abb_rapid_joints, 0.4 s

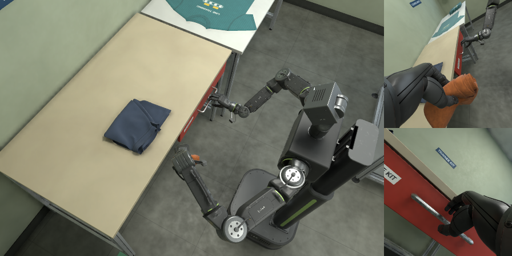R joints 53 49 -102 97 -53 -67 129, 581 -223 744, 82 0 -57, 57 0 82, 34, tips 12 17 104, 18 63 105, 3 63 105, -10 63 102, -23 65 92. L joints 84 69 -65 99 111 -76 -25, 495 283 1001, -5 -6 -100, -55 83 -2, 13, tips 12 -17 105, 17 -42 105, 4 -41 107, -11 -41 103, -23 -59 91. Torso joints 621. Base. Camera 271 784 2158, 20 -48 -86, -89 -46 5
T_ROB_R: MoveAbsJ [53.1,49.5,-101.8,96.7,-53.0,-67.3,128.5], vmax, fine, tool0;
T_ROB_R: g_MoveTo 33.6;
T_ROB_R: Set_thumb [12.1,16.5,104.5];
T_ROB_R: Set_index [17.6,62.6,105.3];
T_ROB_R: Set_middle [3.2,62.7,105.3];
T_ROB_R: Set_ring [-10.2,63.0,102.5];
T_ROB_R: Set_little [-22.9,64.8,91.9];
T_ROB_L: MoveAbsJ [83.9,69.3,-65.2,98.8,110.8,-76.3,-24.9], vmax, fine, tool0;
T_ROB_L: g_MoveTo 12.6;
T_ROB_L: Set_thumb [12.3,-16.5,105.1];
T_ROB_L: Set_index [17.1,-42.2,105.5];
T_ROB_L: Set_middle [3.9,-41.1,106.7];
T_ROB_L: Set_ring [-10.7,-40.6,102.9];
T_ROB_L: Set_little [-22.7,-59.3,91.5];
Set_torso [621.4];
Set_base [0.0,0.0,0.0];

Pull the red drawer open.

T_ROB_R: MoveAbsJ [52.8,47.8,-101.3,93.1,-53.3,-66.1,130.4], vmax, fine, tool0;
T_ROB_R: g_MoveTo 33.8;
T_ROB_R: Set_thumb [12.2,16.2,104.5];
T_ROB_R: Set_index [17.6,62.6,105.8];
T_ROB_R: Set_middle [3.2,62.1,105.2];
T_ROB_R: Set_ring [-10.2,63.5,102.4];
T_ROB_R: Set_little [-22.8,64.7,91.9];
T_ROB_L: MoveAbsJ [84.0,69.4,-65.2,98.8,110.8,-76.3,-24.9], vmax, fine, tool0;
T_ROB_L: g_MoveTo 0.0;
T_ROB_L: Set_thumb [13.8,-36.6,100.9];
T_ROB_L: Set_index [16.5,-31.7,101.6];
T_ROB_L: Set_middle [4.1,-34.1,103.2];
T_ROB_L: Set_ring [-10.1,-39.1,101.9];
T_ROB_L: Set_little [-22.6,-59.3,91.5];
Set_base [-0.2,0.0,0.0];
